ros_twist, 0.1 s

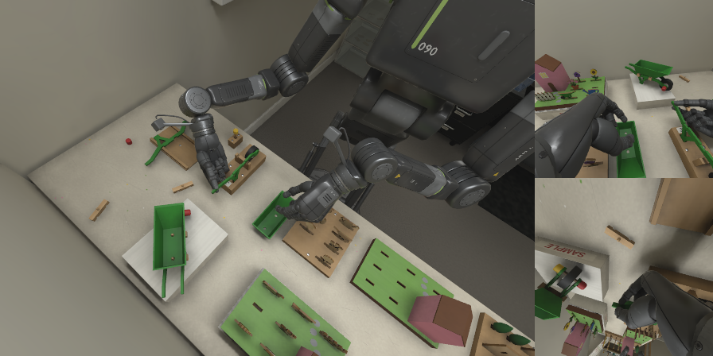R 425 -326 868, 62 79 -3, -5 0 -100, 0, tips 16 36 124, 16 56 125, 6 45 63, -10 43 56, -22 41 51. L 390 -150 916, 1 -56 -83, -100 -1 0, 13, tips 15 -27 124, 16 -67 126, 6 -43 75, -10 -40 66, -21 -39 60. Base. Camera 649 -136 1457, -47 -13 -87, -48 87 13

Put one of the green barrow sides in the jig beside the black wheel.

right_twist: {linear: {x: -0.004, y: 0.004, z: 0.044}, angular: {x: 0.00, y: 0.00, z: 0.00}}
right_gripper: {position: 0.000}
right_thumb: {thumb_x: 0.000, thumb_y: 0.000, thumb_z: 0.000}
right_index: {index_x: 0.000, index_y: 0.000, index_z: 0.000}
right_middle: {middle_x: 0.000, middle_y: 0.000, middle_z: 0.000}
right_ring: {ring_x: 0.000, ring_y: 0.000, ring_z: 0.000}
right_little: {little_x: 0.000, little_y: 0.000, little_z: 0.000}
left_twist: {linear: {x: 0.000, y: 0.000, z: 0.000}, angular: {x: 0.00, y: 0.00, z: 0.00}}
left_gripper: {position: 0.013}
left_thumb: {thumb_x: 0.000, thumb_y: 0.000, thumb_z: 0.000}
left_index: {index_x: 0.000, index_y: 0.000, index_z: 0.000}
left_middle: {middle_x: 0.000, middle_y: 0.000, middle_z: 0.000}
left_ring: {ring_x: 0.000, ring_y: 0.000, ring_z: 0.000}
left_little: {little_x: 0.000, little_y: 0.000, little_z: 0.000}
cmd_vel: {linear: {x: 0.000, y: 0.000}, angular: {z: 0.00}}
